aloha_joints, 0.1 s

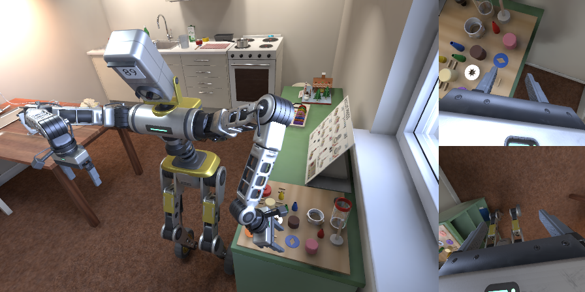R joints 116 44 -91 111 -66 99 -111, 373 -155 306, 0 0 -100, 0 -100 0, 110. L joints -34 132 -10 116 -91 64 -44, 281 499 106, -26 50 -83, 96 17 -20, 60. Torso joints 428. Base. Camera 750 537 831, -74 -34 -59, -35 93 -10
[-0.587, 2.296, -0.169, 2.025, -1.585, 1.119, -0.764, 0.54, 2.033, 0.763, -1.593, 1.942, -1.148, 1.722, -1.933, 1.00, 0.428, 0.000, 0.000, 0.000]

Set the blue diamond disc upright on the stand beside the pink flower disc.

[-0.542, 2.265, -0.265, 2.066, -1.678, 1.075, -0.655, 0.54, 2.033, 0.763, -1.593, 1.943, -1.148, 1.722, -1.932, 1.00, 0.428, 0.000, 0.000, 0.000]
